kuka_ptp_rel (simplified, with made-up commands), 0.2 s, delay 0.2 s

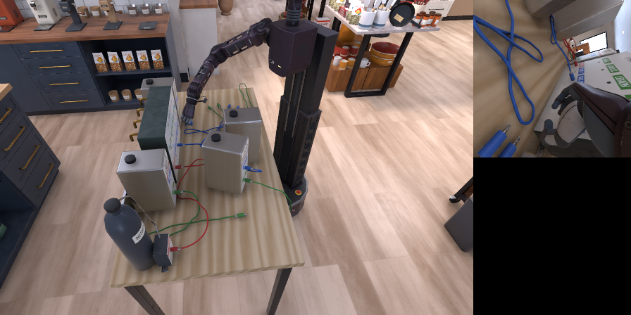R joints 48 45 -75 77 65 -24 -43, 573 -197 920, 43 -20 -88, 42 91 0, 12, tips 14 22 91, 14 57 92, 5 37 62, -8 34 56, -18 33 50. Torso joints 832. Base. Camera 933 955 1830, -36 -60 -71, -85 52 0

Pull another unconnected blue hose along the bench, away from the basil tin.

PTP_REL {A1 -0.57, A2 -1.67, A3 0.36, A4 -2.06, A5 -1.51, A6 0.45, A7 1.22}
GRIP(11.8)
